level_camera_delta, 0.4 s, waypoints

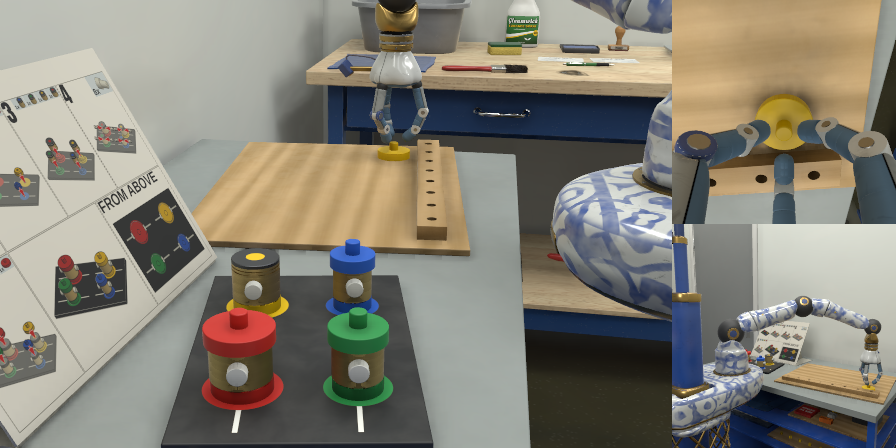R 107 344 1442, 1 100 -1, 66 0 75, 28, tips 0 -22 147, 19 11 146, -19 11 147. Base. Camera 399, 0 34 94, 100 0 0

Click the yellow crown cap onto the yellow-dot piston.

R498514500500500500501t500500500i500501500m501500500 B500500500
